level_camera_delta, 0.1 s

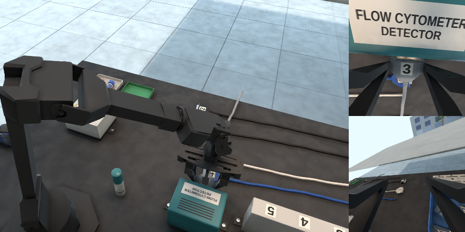R 732 451 149, -9 13 99, 97 24 5, 66. L 102 595 355, 1 100 1, -94 1 33, 52. Camera 643, 3 71 70, 100 -4 0

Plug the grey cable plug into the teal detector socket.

R500500500500500500500 L499500498500500500490
